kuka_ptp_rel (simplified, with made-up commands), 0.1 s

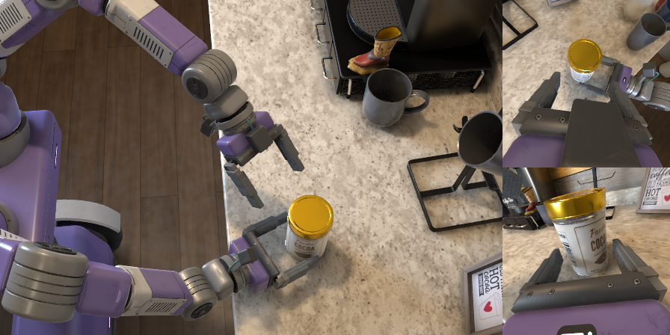R joints 27 47 9 103 126 48 2, 643 -199 45, 89 44 -14, 44 -90 0, 94. L joints -15 46 18 76 -21 28 -16, 606 -134 157, 45 -54 -71, -77 -64 0, 94. Torso joints 195. Camera 511 -663 1099, 5 51 -86, 100 -9 0

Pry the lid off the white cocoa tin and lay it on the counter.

R: PTP_REL {A1 -0.67, A2 1.13, A3 0.19, A4 -2.10, A5 -0.08, A6 -0.98, A7 0.65}
R: GRIP(54.0)
